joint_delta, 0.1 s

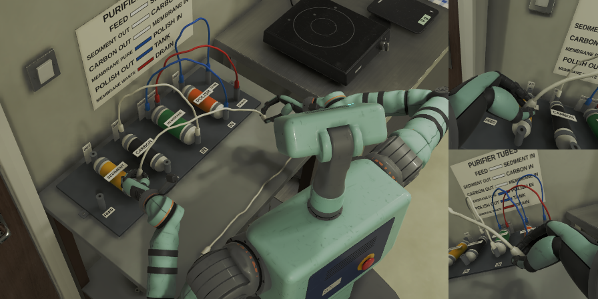R joints 24 80 -47 113 48 4 89, 460 -239 147, 16 87 -46, 99 -14 8, 10, tips 13 29 104, 17 51 105, 3 52 105. L joints 10 24 -22 125 4 -71 125, 496 167 148, 68 -54 -50, -67 -74 -11, 10, tips 12 -27 105, 18 -49 106, 3 -50 105. Torso joints 310. Base. Camera -362 537 1411, 49 -38 -78, -59 -81 2

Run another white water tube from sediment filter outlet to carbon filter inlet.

R402312657513515391492490t501511497i500493498m500496499 L533466528400401624577490t501486496i499510496m500503498 B500500500
